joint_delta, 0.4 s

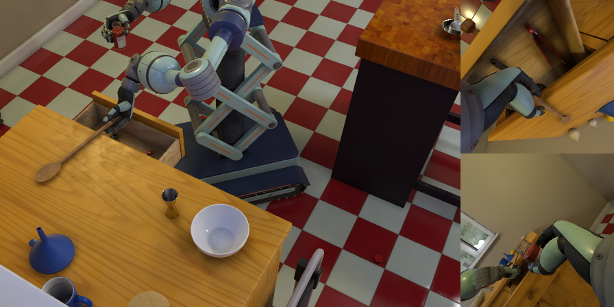R joints 7 39 -34 129 -131 16 -104, 425 -12 929, 0 100 -1, 100 0 5, 36, tips 15 21 124, 21 72 125, 4 72 126, -12 72 122. L joints 100 63 -124 129 -154 88 117, 519 399 897, 79 62 0, 0 1 100, 23, tips 15 -28 125, 21 -66 126, 4 -66 125, -10 -43 56. Torso joints 328. Camera 441 1560 2081, -17 -62 -77, -96 27 0

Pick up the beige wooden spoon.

R500500500500500500500485t501523494i500489497m500493498r500496499 L501501500501500500499477t502480497i500506500m499507500r500500500
